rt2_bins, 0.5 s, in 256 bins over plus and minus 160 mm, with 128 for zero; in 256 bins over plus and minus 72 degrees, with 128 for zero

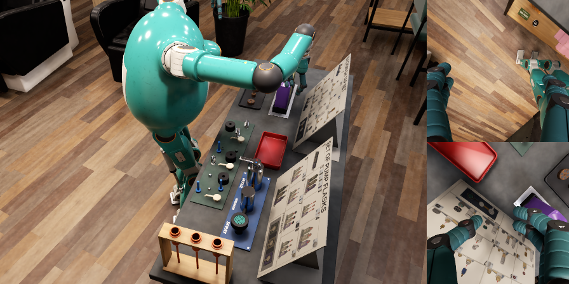R 457 -234 1034, 0 3 -100, -25 97 3, 44, tips 0 -31 146, 12 29 146, -12 30 147. L 268 429 1085, -1 -1 -100, 0 -100 1, 126, tips 0 75 145, 12 -74 147, -12 -74 147. Base. Camera -79 -1364 1866, 13 72 -69, 98 -18 0

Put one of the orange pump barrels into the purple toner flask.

0 114 39 133 129 128 146 165 128 128 128 128 128 128 128 128 128 128 128 128 128 128 128 0 128 128 128 128 128 128 128 128 128 128 128 128
